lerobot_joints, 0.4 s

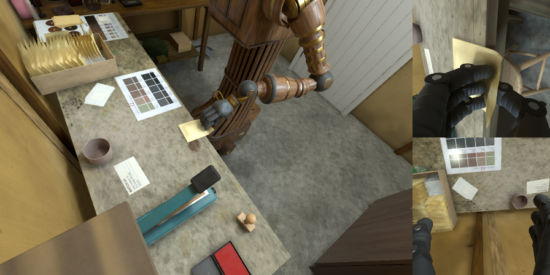R joints 108 -24 9 8 -115 -64, 665 44 475, 0 0 -100, 0 100 0, 126, tips 0 -75 145, 23 74 147, 0 74 147, -23 74 147. L joints -37 32 131 7 -42 23, 415 303 17, 76 -7 -64, -64 6 -77, 0, tips 0 15 145, 23 4 137, 0 -1 138, -23 4 137. Torso joints 695. Camera 769 696 687, -40 -41 -82, -84 53 15
{"right_j1.pos": 108.3, "right_j2.pos": -23.5, "right_j3.pos": 8.6, "right_j4.pos": 8.1, "right_j5.pos": -115.2, "right_j6.pos": -64.1, "right_grip.pos": 100, "right_thumb_x.pos": 0.0, "right_thumb_y.pos": -75.3, "right_thumb_z.pos": 145.1, "right_index_x.pos": 23.0, "right_index_y.pos": 73.6, "right_index_z.pos": 146.7, "right_middle_x.pos": 0.0, "right_middle_y.pos": 73.6, "right_middle_z.pos": 146.7, "right_ring_x.pos": -23.0, "right_ring_y.pos": 73.6, "right_ring_z.pos": 146.7, "left_j1.pos": -36.9, "left_j2.pos": 31.6, "left_j3.pos": 131.4, "left_j4.pos": 7.4, "left_j5.pos": -42.2, "left_j6.pos": 22.7, "left_grip.pos": 0, "left_thumb_x.pos": 0.0, "left_thumb_y.pos": 15.5, "left_thumb_z.pos": 145.3, "left_index_x.pos": 23.0, "left_index_y.pos": 4.3, "left_index_z.pos": 136.8, "left_middle_x.pos": 0.0, "left_middle_y.pos": -1.1, "left_middle_z.pos": 137.6, "left_ring_x.pos": -23.0, "left_ring_y.pos": 3.9, "left_ring_z.pos": 137.1, "t1.pos": 695.4}

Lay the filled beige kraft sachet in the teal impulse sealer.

{"right_j1.pos": 108.4, "right_j2.pos": -23.3, "right_j3.pos": 8.3, "right_j4.pos": 8.2, "right_j5.pos": -115.0, "right_j6.pos": -64.1, "right_grip.pos": 100, "right_thumb_x.pos": 0.0, "right_thumb_y.pos": -75.3, "right_thumb_z.pos": 145.1, "right_index_x.pos": 23.0, "right_index_y.pos": 73.6, "right_index_z.pos": 146.8, "right_middle_x.pos": 0.0, "right_middle_y.pos": 73.6, "right_middle_z.pos": 146.8, "right_ring_x.pos": -23.0, "right_ring_y.pos": 73.6, "right_ring_z.pos": 146.8, "left_j1.pos": -34.4, "left_j2.pos": 29.2, "left_j3.pos": 136.7, "left_j4.pos": 3.5, "left_j5.pos": -51.6, "left_j6.pos": 26.6, "left_grip.pos": 0, "left_thumb_x.pos": 0.0, "left_thumb_y.pos": 13.2, "left_thumb_z.pos": 144.7, "left_index_x.pos": 23.0, "left_index_y.pos": 4.8, "left_index_z.pos": 136.1, "left_middle_x.pos": 0.0, "left_middle_y.pos": 3.0, "left_middle_z.pos": 134.5, "left_ring_x.pos": -23.0, "left_ring_y.pos": 4.9, "left_ring_z.pos": 136.1, "t1.pos": 695.3}
